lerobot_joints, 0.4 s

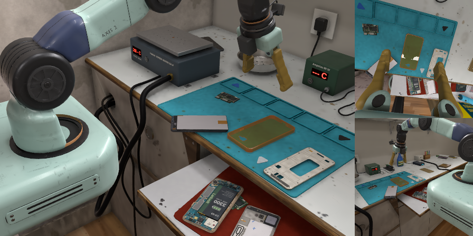R joints 2 57 46 0 57 1, 540 -14 926, 34 -1 -94, -5 -100 0, 100. Torso joints 701. Camera -74 -507 1283, 51 68 -52, 80 -60 -1
{"j1.pos": 1.6, "j2.pos": 57.4, "j3.pos": 45.7, "j4.pos": -0.4, "j5.pos": 56.8, "j6.pos": 1.4, "grip.pos": 100, "t1.pos": 700.5}

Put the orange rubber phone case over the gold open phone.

{"j1.pos": 1.6, "j2.pos": 57.9, "j3.pos": 45.8, "j4.pos": -0.3, "j5.pos": 56.2, "j6.pos": 1.3, "grip.pos": 100, "t1.pos": 667.0}
